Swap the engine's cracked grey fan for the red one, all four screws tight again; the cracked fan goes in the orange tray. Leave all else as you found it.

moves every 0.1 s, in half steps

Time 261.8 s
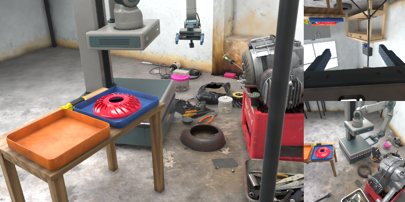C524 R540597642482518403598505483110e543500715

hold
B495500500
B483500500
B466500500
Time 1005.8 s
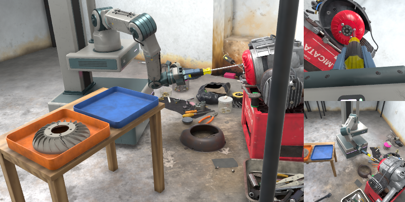C524 R553633634598483487478422441031e486565601

R508500503
hold
hold
hold
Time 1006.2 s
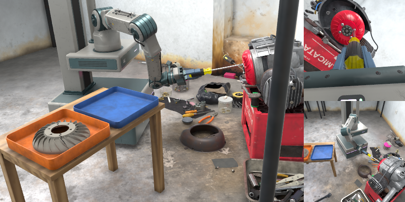C524 R554633634597482486477422441031e486565602

R503502502543492493500
R503502502585484488500
R503502502611480485500
R502500504612480486500
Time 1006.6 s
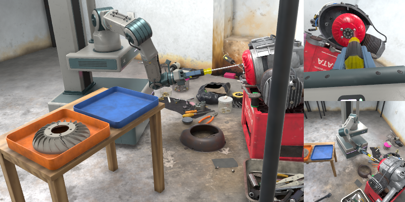C524 R554633634597482486480459411031e480570598

R504500505612480486500e440538473
R502500504611478485500
R502498504611478485500
R502498504611478485500
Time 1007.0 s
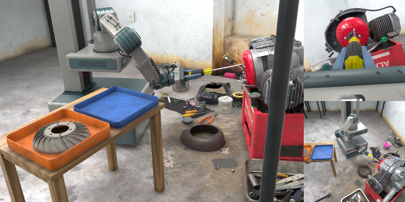C524 R554634635597482486493535407031e468578593

R502496504611478485500
R500496503612478483500
R500494503612478483500e441540492
R502496501612478483500
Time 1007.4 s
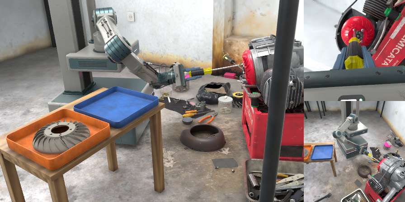C524 R554633635597483485510591459031e457585590

R502494501610478482500
R500494500610478482500
R501494498610478482500
R501496498605480483500
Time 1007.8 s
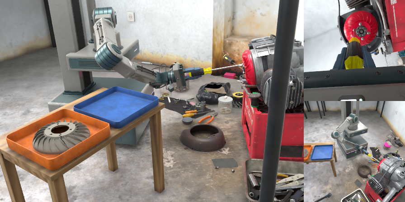C524 R554633635598483486521591536031e446593590

R501496498568486487500
R500496500528494494500
R493498502
R488500503491502498500
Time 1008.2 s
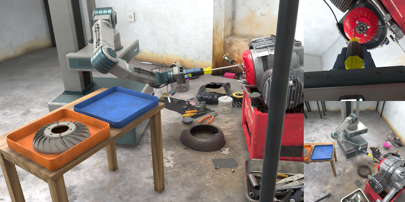C524 R553632635598483486522575563031e442596591

R487504500452508503500
R496502499407518512500
R501502498381522516500
R502500497375524517500
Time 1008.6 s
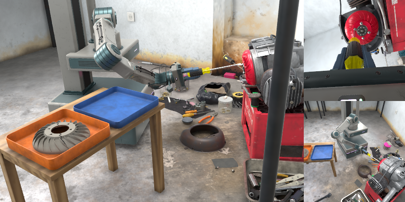C524 R552633635597482487520597514031e448591590

R501502496375524517500
R500502497375524517500
R502500497377524516500
R502500497377524516500
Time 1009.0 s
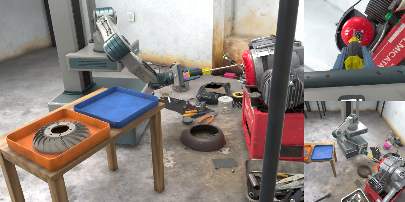C524 R552633634597482487505574433031e459581590

R502502497375524517500
R501500498375524517500
R501500498375524517500
R500500500377524516500e558468523
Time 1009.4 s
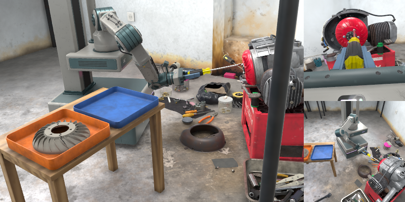C524 R552633634597482487486496401031e472573594

R500500500377524516500
R500500500384524516500
R504498501415518512500
R506498499452510506500
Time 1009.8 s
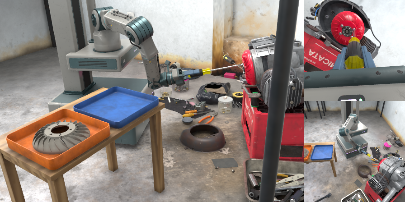C524 R552633634597482486478427435031e483567599

R506500499
R503502502
R504500505500500500500
R504500505
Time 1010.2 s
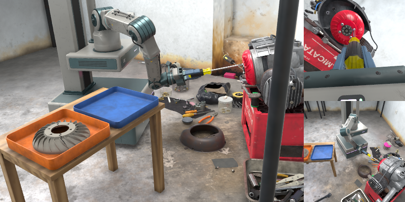C524 R553633634597481486476422441031e485567600

hold
R504502505
R504502505
hold
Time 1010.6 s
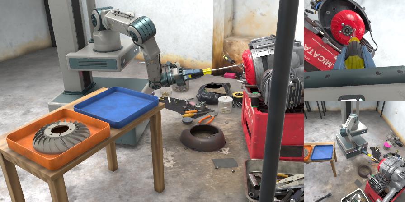C524 R553634635597481485476422442031e485568601

R504498501
R505496496
R504496495
hold
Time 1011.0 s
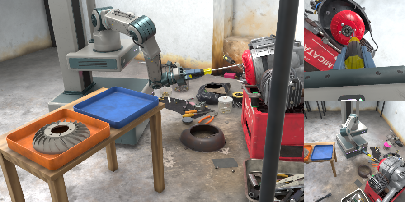C524 R554633634597481486477422441031e485567601

hold
hold
R503500500542492495500
R502502501585484488500
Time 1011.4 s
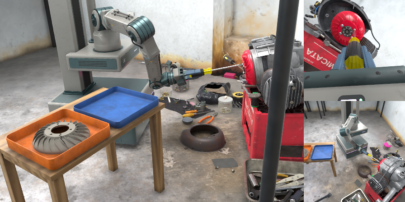C524 R554633634597482486477435428031e484567600

R503502502611478485500
R502500504612478486500e438538472
R502498504612478486500
R502498504612478486500
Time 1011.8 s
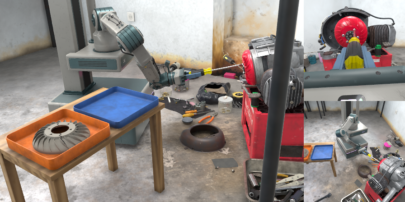C524 R554634635597482486487507401031e472575594

R502498504611478485500
R502498504611478485500
R502498504611478485500e445542490
R502496504612478483500
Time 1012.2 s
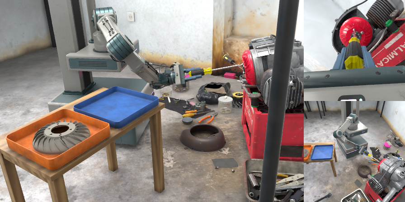C524 R554633635597482485504575434031e461583591

R502496501612478483500
R502494501612478483500
R500494500610478482500
R500494500610478482500
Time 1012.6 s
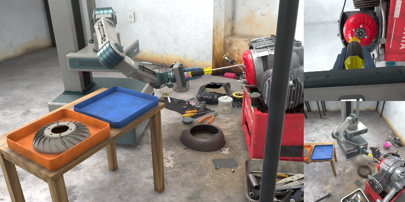C524 R554633635597483485518598507031e450590590

R501494498610478482500e448542505
R501494498603480484500
R501496498568486487500
R500498500
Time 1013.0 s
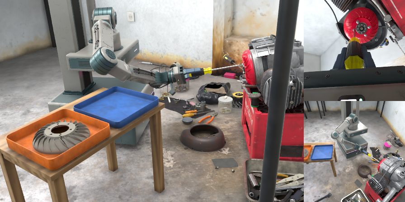C524 R554633635598483486522575562031e441597591

R493500502
R486500502491500498500
R487504500452508506500
R496502499407518512500
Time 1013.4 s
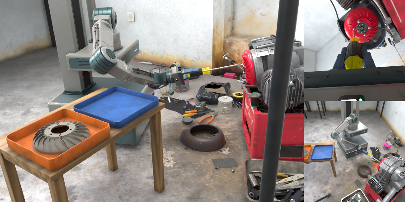C524 R552633635597482487522586545031e441596591

R503502500381524516500
R503502500377524516500
R501502498375524517500
R501502498375524517500
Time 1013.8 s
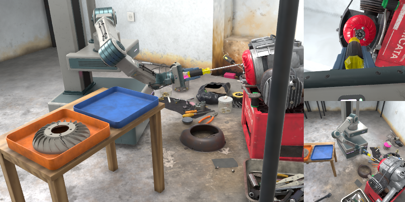C524 R552633635597482487512591460031e452588590

R501502498377524518500
R503502500378524517500
R503502500377524516500
R503502500375524517500
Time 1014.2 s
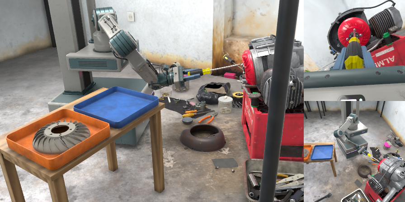C524 R552634635597482486492529405031e464579592

R501502498375524517500
R501500498375524517500
R500500500375524517500
R502500501384522516500e556468526
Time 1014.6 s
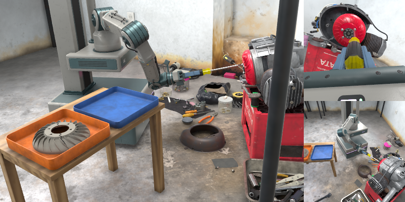C524 R552634635597482487479445419031e477571596

R503498500416516511500
R507498498452510506500
R505498496
R501498498
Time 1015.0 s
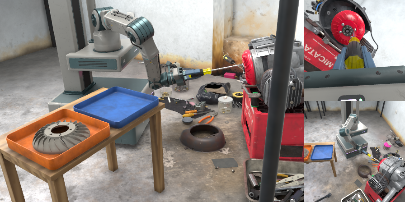C524 R553634635597482486477423441031e483568599

R501498496500500500500
R501496496
R501496496
R499496494
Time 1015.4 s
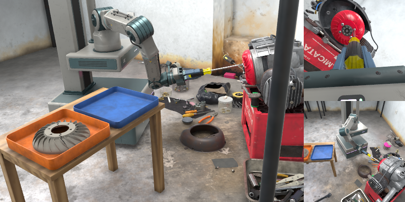C524 R553633634597482487478422441031e483567599

R501498496
R501498496
R504498498
R508500503
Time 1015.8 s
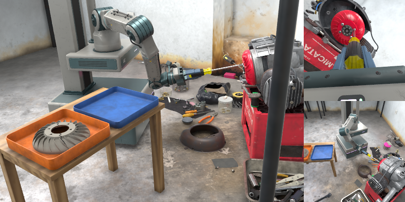C524 R553633634598482487478422441031e483566599

hold
hold
hold
R503500502543492493500
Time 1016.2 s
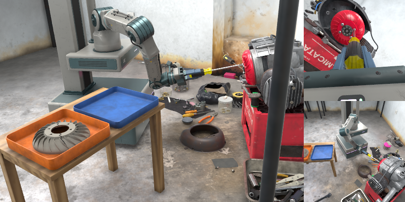C524 R554633634597482486477423440031e483567599

R503502502585484488500
R504502505611480485500
R504500505612480486500
R504500505613480484500e440540476
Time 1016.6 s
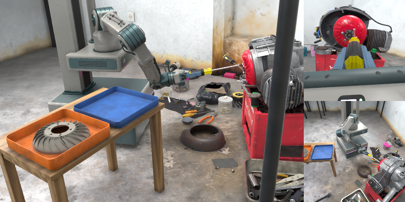C524 R554634635597482486483487402031e474574595

R502498504612478483500
R502498504612478483500
R502496504611478485500
R502496504611478485500e440540489
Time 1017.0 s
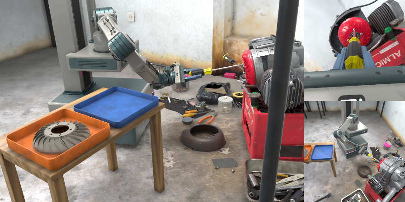C524 R554634635597482486500561421031e462582591

R502494504611478485500
R500494503612478483500
R502494501612478483500
R500494500610478482500
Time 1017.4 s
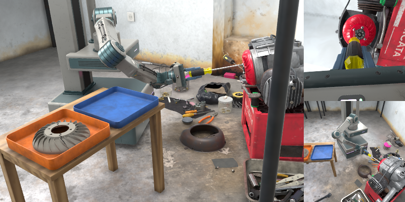C524 R554633635597483486514597478031e451590590

R500494500610478482500
R501494498610478482500
R500494497605480483500
R501496498568488487500
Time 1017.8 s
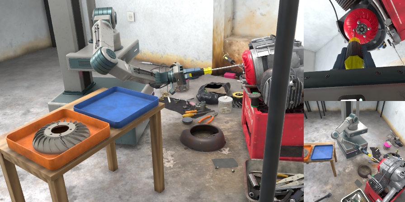C524 R554632635598483486522578559031e442597591

R500498500
R493500502504500495500
R486500502491500498500
R487502500452508506500
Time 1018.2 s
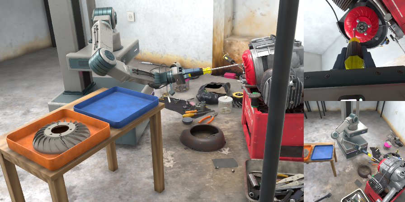C524 R553632636597482486523576561031e440598591

R494502498407518512500e529470492
R502502497382524515500
R502502497377524516500
R502500497375524517500
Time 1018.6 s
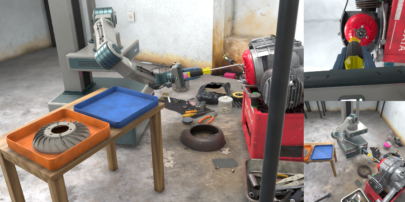C524 R552633635597481486518598493031e447591590

R501502496375524517500
R502502497375524517500
R502502497375524517500
R501500498375524517500
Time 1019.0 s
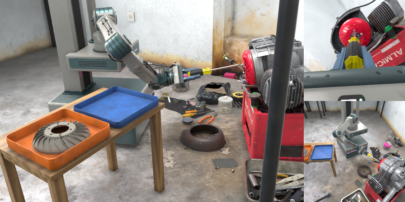C524 R552633634597482487497549413031e459582590

R500502497375524517500
R501500498375524517500
R501500498377524516500
R502500501377524516500
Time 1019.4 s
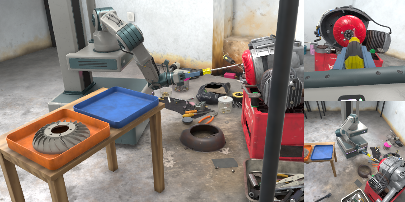C524 R552633634597482487481464409031e472573594

R502500501384524516500
R504498501415518512500
R506498499452510506500e521490512
hold
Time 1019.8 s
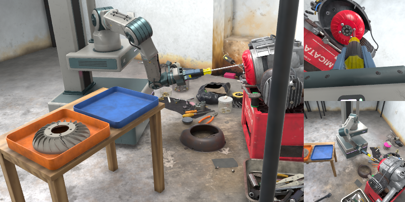C524 R553633634597482486477423441031e481568598

R502500501
R502502504500500500500
hold
R502502504
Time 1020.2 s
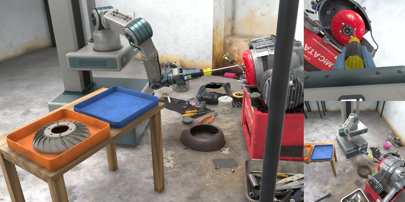C524 R553634634597482486477422441031e481569599

R502500504
R504502505
hold
R506498499
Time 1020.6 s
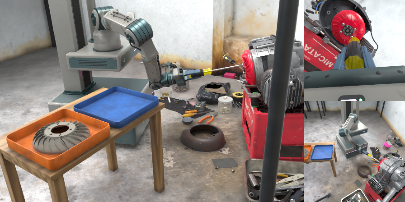C524 R553634635597482486477422441031e482570599

R506494495
hold
R508496496
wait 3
R504496498
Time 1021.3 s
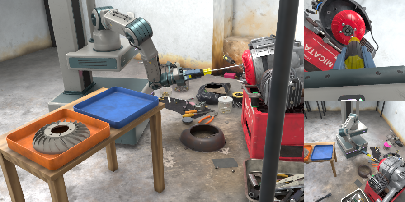C524 R553634634597482487478422441031e481569599

R501496498
hold
R501496496
hold
